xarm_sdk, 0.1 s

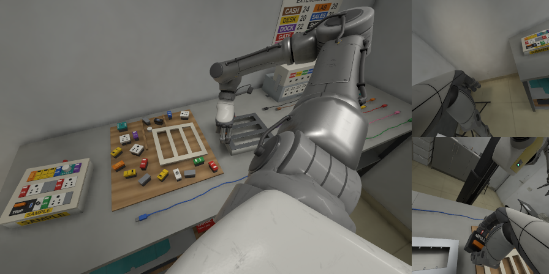R 349 -525 118, 1 0 -100, -44 90 0, 41, tips 14 21 134, 25 78 136, 7 78 136, -11 47 60. L 406 561 310, 0 0 -100, -100 0 0, 104, tips 9 10 133, 25 -112 135, 6 -113 135, -11 -113 131. Base. Head -52 46. Camera 102 -64 642, 42 -55 -72, -79 -61 0
right.set_servo_cartesian([349.3, -524.5, 117.6, -179.9, 0.3, -153.6])
right.set_gripper_position(333)
right.move_thumb(13.7, 21.0, 134.1)
right.move_index(25.4, 78.0, 135.7)
right.move_middle(6.8, 77.7, 135.5)
right.move_ring(-10.7, 47.0, 60.2)
left.set_servo_cartesian([406.0, 561.2, 310.0, 179.9, 0.0, -90.0])
left.set_gripper_position(850)
left.move_thumb(8.8, 9.9, 133.1)
left.move_index(24.9, -112.5, 134.8)
left.move_middle(6.5, -112.6, 135.3)
left.move_ring(-11.4, -113.2, 131.3)
base.move(0.0, 0.0, 0.0)
head.move(-52.5, 45.9)

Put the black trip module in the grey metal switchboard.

right.set_servo_cartesian([330.2, -563.1, 113.7, -179.9, -0.2, -143.1])
right.set_gripper_position(210)
right.move_thumb(14.7, 33.0, 132.1)
right.move_index(24.9, 73.7, 135.1)
right.move_middle(6.4, 71.3, 134.0)
left.set_servo_cartesian([405.9, 561.3, 310.0, 179.9, 0.0, -90.0])
head.move(-52.4, 45.9)
